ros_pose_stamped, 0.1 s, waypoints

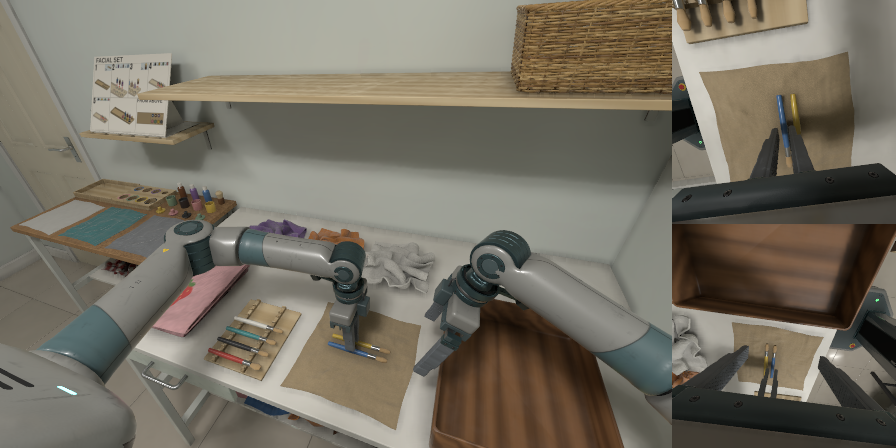R 546 -182 961, 0 35 -94, -100 2 0, 128. L 574 -3 846, 0 0 -100, 100 -1 0, 18. Base. Camera 101 -190 1533, 77 33 -54, 36 -93 -7
right_pose: {position: {x: 0.5463, y: -0.1817, z: 0.9613}, orientation: {x: -0.691, y: 0.702, z: 0.124, w: 0.125}}
right_gripper: {position: 0.1280}
left_pose: {position: {x: 0.5737, y: -0.0030, z: 0.8460}, orientation: {x: -0.712, y: -0.702, z: 0.001, w: 0.000}}
left_gripper: {position: 0.0184}
base: {forward: 0.0000, left: 0.0000, turn_left: 0.000}

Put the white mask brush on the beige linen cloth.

right_pose: {position: {x: 0.5464, y: -0.1807, z: 0.9614}, orientation: {x: -0.691, y: 0.701, z: 0.122, w: 0.126}}
left_pose: {position: {x: 0.5717, y: 0.0261, z: 0.8660}, orientation: {x: -0.711, y: -0.703, z: 0.003, w: -0.003}}
base: {forward: -0.0004, left: 0.0000, turn_left: 0.000}
